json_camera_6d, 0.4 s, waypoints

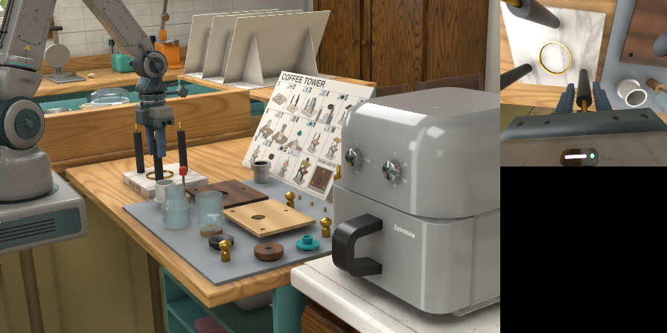R -239 -39 1699, 4 96 27, 65 17 -74, 31. Base. Camera 1422, -5 -96 -27
{"arm": {"position": [-0.239, -0.039, 1.699], "rotation": [0.758, -0.205, 0.619, 0.651, 0.174, -0.739], "gripper": 0.031}, "base": [0.000, 0.000, 0.000]}

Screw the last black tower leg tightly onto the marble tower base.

{"arm": {"position": [-0.239, -0.039, 1.699], "rotation": [-0.055, -0.264, 0.963, 0.997, -0.057, 0.041], "gripper": 0.031}, "base": [0.000, 0.000, 0.000]}
